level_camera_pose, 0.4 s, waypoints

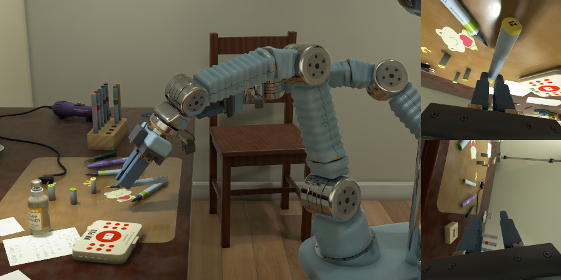R -27 415 1569, -87 19 -45, -3 -94 -34, 34. L -179 486 1233, -59 79 -15, 34 7 -94, 13. Camera 555, 0 31 95, 100 0 0
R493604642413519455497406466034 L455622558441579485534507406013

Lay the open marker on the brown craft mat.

L454631552445579473544501410000
